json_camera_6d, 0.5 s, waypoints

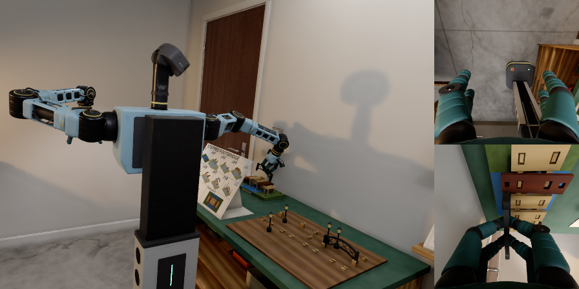R 293 155 1748, -29 78 56, -85 6 -53, 0, tips 17 -2 128, 19 3 128, -19 3 129, -19 -2 129. L -621 -19 1389, -9 98 18, 85 -2 52, 112, tips 19 66 131, 19 -66 131, -19 -66 131, -19 66 131. Base. Camera 567, 9 -98 -18
{"right": {"position": [0.293, 0.155, 1.748], "rotation": [0.446, 0.627, -0.638, -0.846, 0.064, -0.529], "gripper": 0.000, "thumb": [0.017, -0.002, 0.128], "index": [0.019, 0.003, 0.128], "middle": [-0.019, 0.003, 0.129], "ring": [-0.019, -0.002, 0.129]}, "left": {"position": [-0.621, -0.019, 1.389], "rotation": [-0.513, -0.199, 0.835, 0.854, -0.015, 0.520], "gripper": 0.112, "thumb": [0.019, 0.066, 0.131], "index": [0.019, -0.066, 0.131], "middle": [-0.019, -0.066, 0.131], "ring": [-0.019, 0.066, 0.131]}, "base": [0.000, 0.000, 0.000]}

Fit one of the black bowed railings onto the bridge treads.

{"right": {"position": [0.294, 0.139, 1.746], "rotation": [0.446, 0.628, -0.638, -0.846, 0.063, -0.529], "gripper": 0.000, "thumb": [0.019, 0.009, 0.122], "index": [0.019, -0.014, 0.118], "middle": [-0.019, -0.009, 0.123], "ring": [-0.019, 0.010, 0.122]}, "left": {"position": [-0.621, -0.019, 1.389], "rotation": [-0.513, -0.201, 0.835, 0.854, -0.016, 0.520], "gripper": 0.112, "thumb": [0.019, 0.066, 0.131], "index": [0.019, -0.066, 0.131], "middle": [-0.019, -0.066, 0.131], "ring": [-0.019, 0.066, 0.131]}, "base": [0.000, 0.000, 0.000]}
